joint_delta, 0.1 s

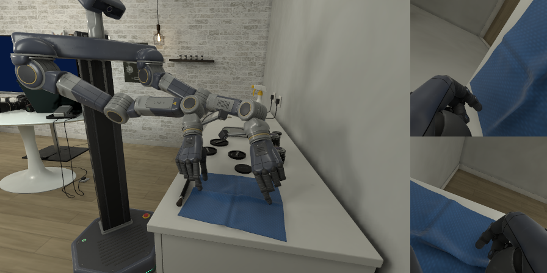R joints -52 70 37 27 -74 -77 97, 623 138 36, 24 16 -96, 62 -78 2, 25, tips 14 19 125, 15 74 126, 6 44 74, -10 40 66, -21 40 59. L joints 21 74 -56 28 71 -50 -61, 767 256 37, 29 23 -93, -66 75 -2, 29, tips 14 -16 125, 16 -76 127, 6 -44 73, -10 -39 65, -22 -40 57. Torso joints 548. Camera 1041 -164 346, -77 56 -31, 58 81 3

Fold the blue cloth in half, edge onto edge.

R501499499500500500493506t500496499i500504499m500500500r500500500l500500500 L498501505492508491492507t500505499i499494498m500500500r500500501l500500501
